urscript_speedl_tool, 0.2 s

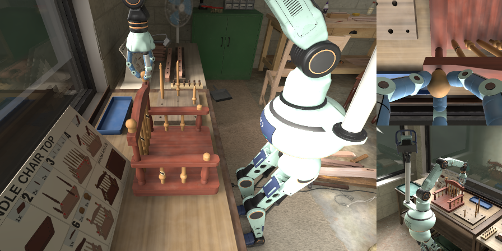R -156 324 730, -1 100 0, -47 0 -88, 22, tips 0 -20 146, 16 10 146, -15 10 146. Base. Camera 633, 1 61 79, 100 -1 0

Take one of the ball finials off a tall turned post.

speedl(in_tool([0.001, 0.000, -0.009, 0.00, 0.00, 0.00]), a=5)
rq_move(218)
set_thumb([0.000, 0.000, 0.000])
set_index([0.000, 0.000, 0.000])
set_middle([0.000, 0.000, 0.000])
set_base([0.000, 0.000, 0.00])
